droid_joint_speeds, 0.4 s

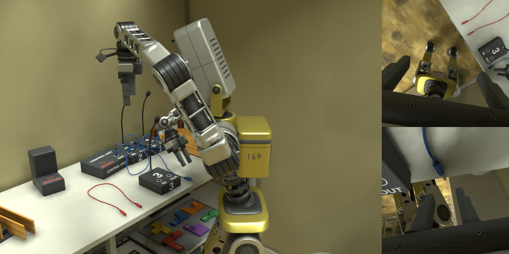R joints 47 99 -80 115 -70 82 -136, 170 -388 887, -48 33 -81, -57 -82 0, 35. L joints 154 9 -112 74 -28 102 -121, 341 18 1322, 0 0 -100, 0 -100 0, 110. Torso joints 437. Base. Camera 121 1265 1688, 2 -93 -35, -100 -2 0

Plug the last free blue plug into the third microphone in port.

[-0.04, -0.09, -0.04, -0.04, 0.00, -0.01, 0.00, 0.68, 0.00, 0.00, 0.00, 0.00, 0.00, 0.00, 0.00, 0.00, 0.000, 0.000, 0.000, 0.000]
